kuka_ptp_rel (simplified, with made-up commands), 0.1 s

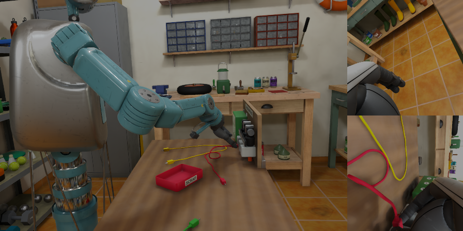R joints 44 47 -54 98 39 -37 -39, 584 -235 56, 62 -26 -74, 31 95 -8, 3, tips 17 36 123, 16 63 126, 7 45 63. L joints -9 36 1 144 24 -89 28, 341 284 87, -11 0 -99, -99 0 11, 96, tips 15 12 123, 21 -106 124, 4 -106 125. Torso joints 274. Base. Camera 96 -1102 371, 29 94 -20, 95 -30 -6

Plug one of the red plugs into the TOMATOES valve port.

R: PTP_REL {A1 -0.76, A2 -0.01, A3 0.46, A4 0.56, A5 -0.90, A6 0.00, A7 1.01}
R: GRIP(6.6)
